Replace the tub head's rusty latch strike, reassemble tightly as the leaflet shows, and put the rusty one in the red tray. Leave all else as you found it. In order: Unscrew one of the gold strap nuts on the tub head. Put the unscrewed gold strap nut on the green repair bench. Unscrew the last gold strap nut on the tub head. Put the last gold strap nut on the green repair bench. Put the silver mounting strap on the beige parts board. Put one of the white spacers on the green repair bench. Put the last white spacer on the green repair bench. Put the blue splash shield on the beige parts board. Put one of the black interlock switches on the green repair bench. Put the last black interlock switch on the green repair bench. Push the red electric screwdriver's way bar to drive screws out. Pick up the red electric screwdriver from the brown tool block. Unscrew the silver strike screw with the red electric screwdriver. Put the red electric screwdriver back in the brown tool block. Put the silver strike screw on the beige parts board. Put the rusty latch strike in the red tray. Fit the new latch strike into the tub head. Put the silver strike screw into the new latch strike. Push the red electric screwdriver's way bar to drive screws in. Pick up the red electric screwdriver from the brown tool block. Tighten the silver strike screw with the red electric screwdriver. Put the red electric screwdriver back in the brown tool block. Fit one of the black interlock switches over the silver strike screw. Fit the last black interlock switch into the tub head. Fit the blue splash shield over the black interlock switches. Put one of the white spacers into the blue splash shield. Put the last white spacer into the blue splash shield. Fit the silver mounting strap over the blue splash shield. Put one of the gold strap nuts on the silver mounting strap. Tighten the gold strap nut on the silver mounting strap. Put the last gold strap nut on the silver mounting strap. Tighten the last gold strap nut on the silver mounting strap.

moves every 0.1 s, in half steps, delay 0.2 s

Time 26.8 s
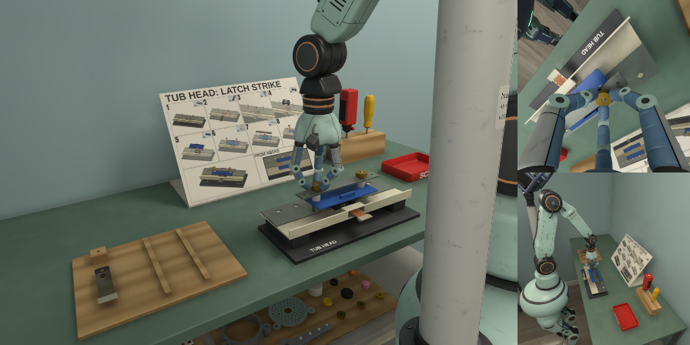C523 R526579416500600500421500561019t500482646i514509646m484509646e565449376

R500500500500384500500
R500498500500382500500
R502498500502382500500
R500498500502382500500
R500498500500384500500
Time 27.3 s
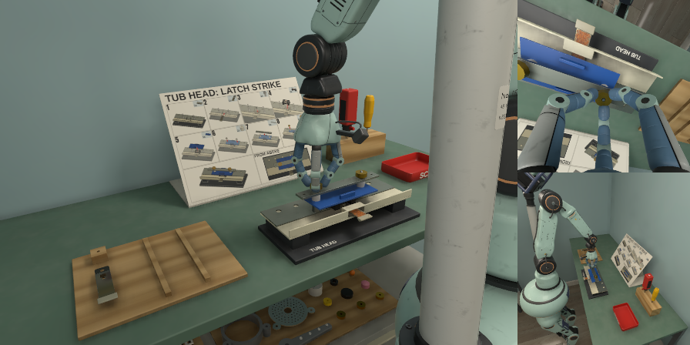C523 R526579416500600500410500456019t500482646i515509646m485509646e565449377

R500498500500382498500
R500498500502382500500t500510495i489491494m511493494
R500498500500382500500t500503498i496497498m504497498
R500498500500392500500t500499500i501501500m499501500
R500500502500432500500t500497500i503502500m498502500
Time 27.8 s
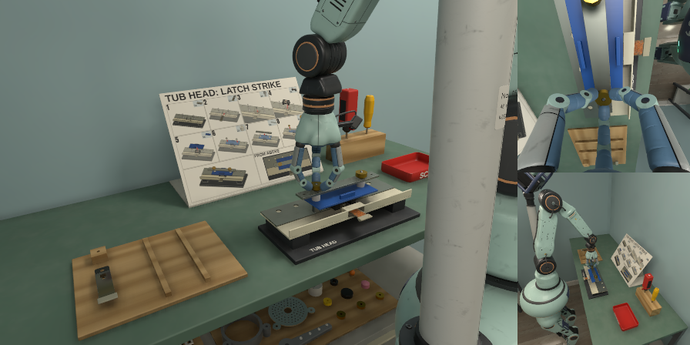C523 R526579416500600500500500400019t500482646i515509646m485509646e566449376

R500500500500474500500t500495500i504502500m496503500
Rt500495500i505502500m495503500
Rm497502500
R500500500500510500500i502501500
R500500500500550500500
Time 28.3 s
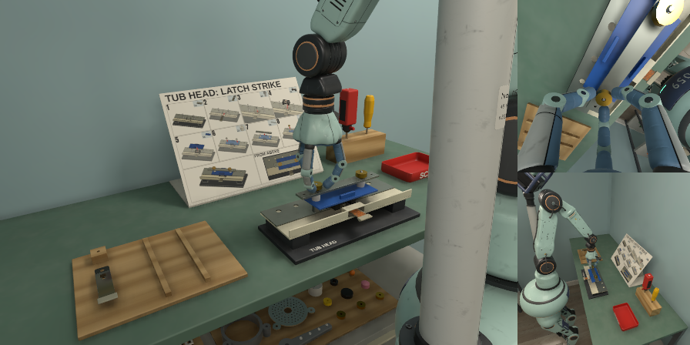C523 R526579416500600500550500413029t500477646i519511647m481512646e565449376

R500500500500592500500
R500500500500614500500
R500500500500616500500
R500500500500616500500
R500500500500618500500
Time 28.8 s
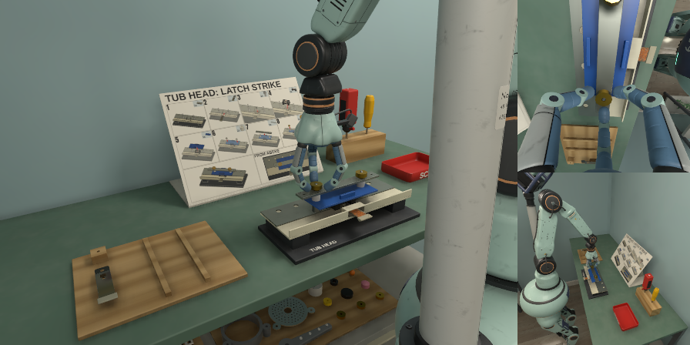C523 R526579416500600500493500400033t500476646i521512647m479513646e565449376

R500500500500618500500
R500500500500616500500
R500500500498616500500
R500500502498618500500
R500500502500616500500
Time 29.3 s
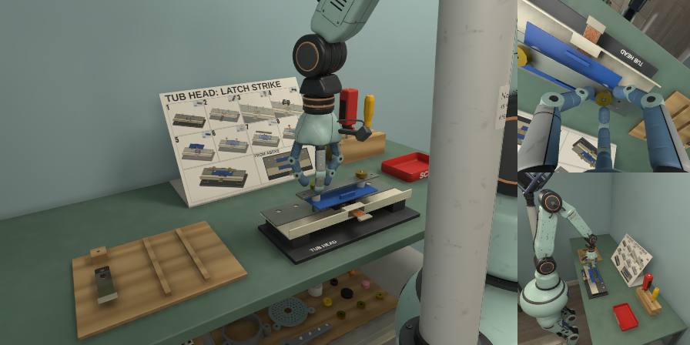C523 R526579416500600500404501471033t500476646i521512647m479513646e565449376

R500500500500616500500
R500500498500616502500
R500500500500616502500
R502500500500616500500
R500500500498618500500
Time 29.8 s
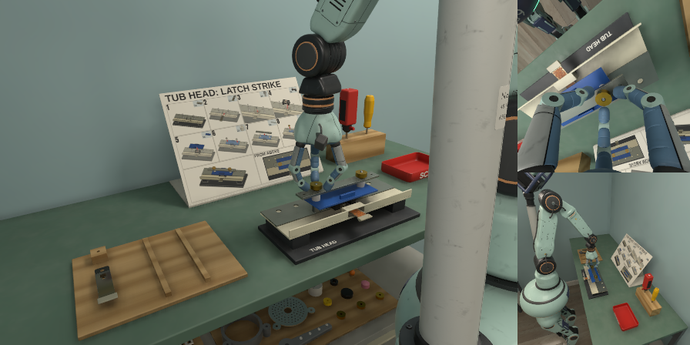C523 R526579416500600500431500573033t500476646i521512647m479513646e565449376

R500500500498618500500
R500500500500618500500
R500500500500616500500
R500500500500616502500
R500500500500618500500
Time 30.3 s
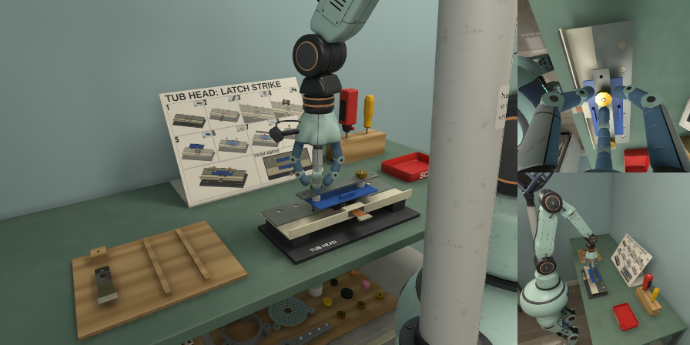C523 R526579416500600499524500597033t500476646i521512647m479513646e565449377

R500500500500618500500
R500500500500618500500
R500500500500616500500t500505500i496497500m503497500
R500500500500618500500
R500500500500608500500t500505500i495497500m503497500
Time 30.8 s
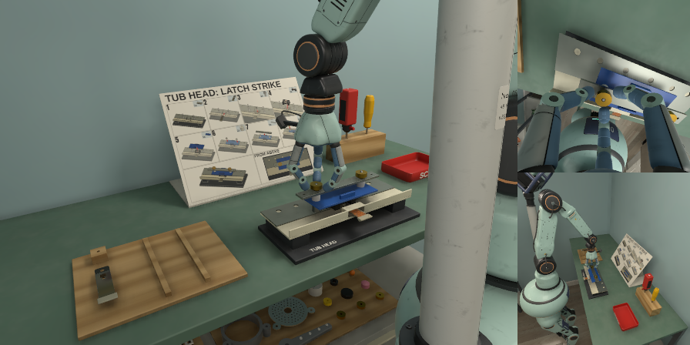C523 R527579416500600500597500523033t500476646i521512647m479513646e566449376

R500500500500568500500t500505500i495497500m504498500
Rt500505500i495497500m504498500
R500500500500504500500t500501500i499499500m501500500
Rt500505497i493496496m506496497
Rt500510495i487493492m512492493
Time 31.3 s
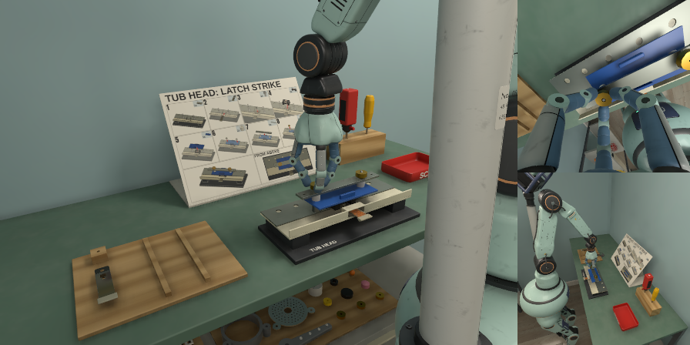C523 R526579416500600500587500450022t500481647i516509648m483510647e566449376

R500500500500492500500t500514493i483491490m516490491
R500498500500450500500t500513494
R500498500500406500500i484491491m515492492
R500498500500388500500i485490491
R500498500500384500500
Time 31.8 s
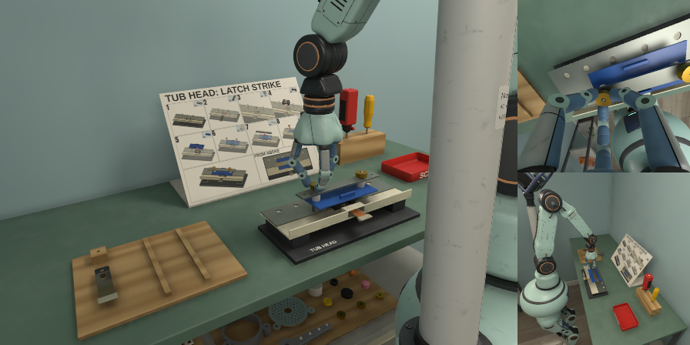C523 R526579416500600500597500474019t500482646i514509646m483508646e566449376

R500498500502382500500
R500498500502382500500
R500498500500384500500
R500498500500382498500
R500498500500382500500
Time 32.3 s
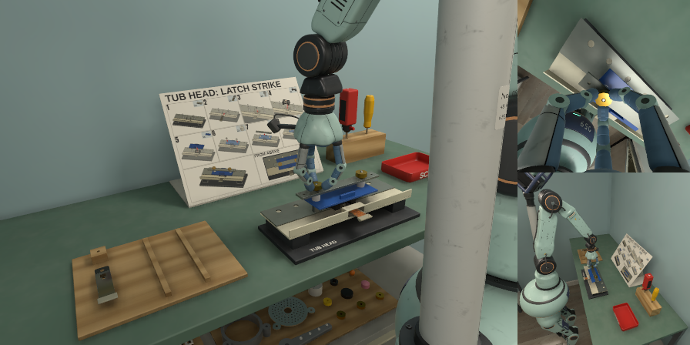C523 R526579416500600500567500574019t500483646i515509646m483508646e566449376

R502498500500382500500
R502498500502384500500i485489491m516494492
R500498500502384500500
R500498500500382500500
R500498500500382498500
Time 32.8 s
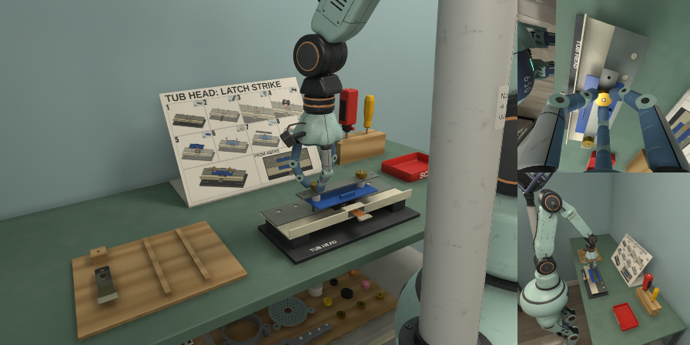C523 R526579416500600500464500593019t500483646i515509646m484509646e566449376

R500498500500382498500
R500498500500382500500
R500498500500382500500
R500498500502384500500
R500498500502382500500
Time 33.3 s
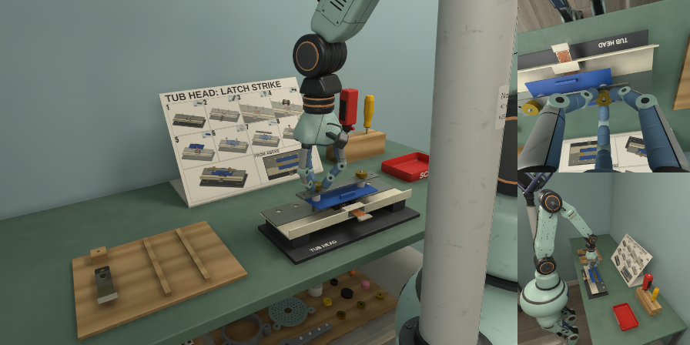C523 R526579416500600500400500510019t500483646i515509646m484509646e566449376

R500498500500384500500
R500498500500384500500
R500498500500382500500
R500498500502384500500
R500498500502382500500t500509495i488492493m511494494
